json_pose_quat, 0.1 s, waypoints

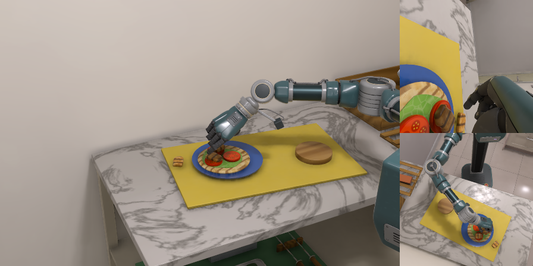R 701 -39 83, 56 12 -82, -19 98 1, 25, tips 15 19 124, 15 75 126, 6 43 74, -10 40 66, -21 39 59. Base. Camera -252 973 920, 62 -61 -49, -71 -70 -1
{"arm": {"position": [0.701, -0.039, 0.083], "rotation": [0.296, -0.088, 0.951, 0.034], "gripper": 0.025, "thumb": [0.015, 0.019, 0.124], "index": [0.015, 0.075, 0.126], "middle": [0.006, 0.043, 0.074], "ring": [-0.010, 0.040, 0.066], "little": [-0.021, 0.039, 0.059]}, "base": [0.000, 0.000, 0.000]}

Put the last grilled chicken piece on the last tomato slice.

{"arm": {"position": [0.714, -0.029, 0.082], "rotation": [0.299, -0.023, 0.954, 0.012], "gripper": 0.029, "thumb": [0.015, 0.016, 0.124], "index": [0.015, 0.078, 0.126], "little": [-0.022, 0.040, 0.058]}}
